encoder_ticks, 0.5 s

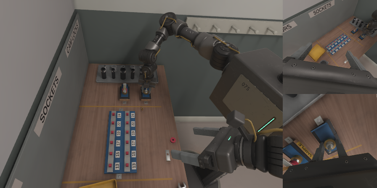R joints 80 81 -111 119 -63 -16 69, 313 -499 53, 0 0 -100, -82 57 0, 36. L joints 114 36 -66 128 -71 1 -59, 472 62 515, 47 -63 -63, -88 -40 -26, 110. Torso joints 916. Base. Camera 689 191 935, -29 -58 -76, -93 36 7
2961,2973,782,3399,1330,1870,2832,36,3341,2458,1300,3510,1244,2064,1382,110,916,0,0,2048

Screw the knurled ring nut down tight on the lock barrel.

2956,2974,787,3397,1331,1871,3603,26,3341,2458,1300,3509,1244,2064,1382,110,916,0,0,2048
